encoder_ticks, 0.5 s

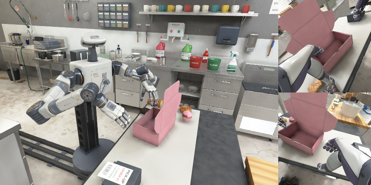R joints 66 55 -43 97 86 -74 30, 594 -240 1010, -9 43 -90, 98 21 0, 57, tips 15 11 124, 21 83 125, 4 83 125, -12 84 122, -27 86 109. L joints 71 27 -53 112 50 -90 55, 557 30 1000, 7 -18 -98, -96 25 -11, 96, tips 15 12 123, 21 -106 124, 4 -106 126, -12 -107 122, -27 -102 103. Torso joints 601. Camera 1129 -775 1484, -57 72 -39, 77 63 3
2800,2679,1561,3148,3022,1205,2390,57,15,11,124,21,83,125,4,83,125,-12,84,122,-27,86,109,2853,2360,1447,3320,2615,1019,2670,96,15,12,123,21,-106,124,4,-106,126,-12,-107,122,-27,-102,103,601

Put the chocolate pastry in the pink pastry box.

2800,2678,1561,3148,3021,1204,2390,58,15,10,124,21,84,125,4,83,125,-12,85,122,-28,86,109,2810,2540,1511,3435,2762,1104,2397,96,15,12,123,21,-106,124,4,-106,126,-12,-106,122,-28,-104,103,601
